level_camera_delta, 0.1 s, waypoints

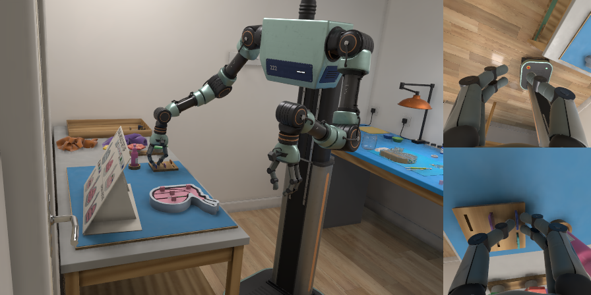R -271 640 1811, -9 100 -4, -92 -10 -38, 7, tips 0 -12 146, 12 13 147, -12 12 147. L 223 455 1134, 0 100 0, -67 0 74, 30, tips 0 24 146, 12 -23 147, -12 -23 147. Base. Camera 691, 2 29 96, 100 -8 0

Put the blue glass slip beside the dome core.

R500506500501500501493t500505500i500494500m500493500 L500500500500500500499t500501500i500500500m500500500 B500500500
